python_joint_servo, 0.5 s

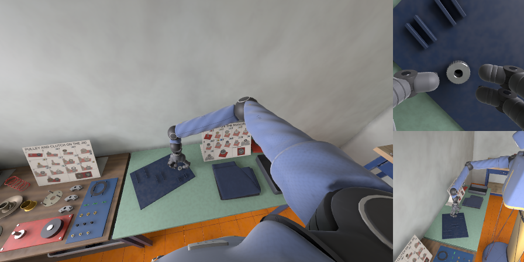R joints 75 23 -110 91 -64 -15 92, 701 -60 819, 0 -1 -100, 42 91 0, 46, tips 0 -35 158, 15 33 160, -15 33 160. Torso joints 915. Base. Camera 138 -29 1735, 69 -21 -69, -29 -96 0
arm.servo_j([1.304, 0.400, -1.925, 1.589, -1.121, -0.265, 1.611])
arm.gripper.move(0.046)
arm.move_thumb(0.000, -0.035, 0.158)
arm.move_index(0.015, 0.033, 0.160)
arm.move_middle(-0.015, 0.033, 0.160)
torso.move(0.915)
base.move(0.000, 0.000, 0.000)

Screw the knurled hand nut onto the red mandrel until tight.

arm.servo_j([1.269, 0.389, -1.932, 1.543, -1.093, -0.274, 1.576])
arm.move_index(0.015, 0.034, 0.160)
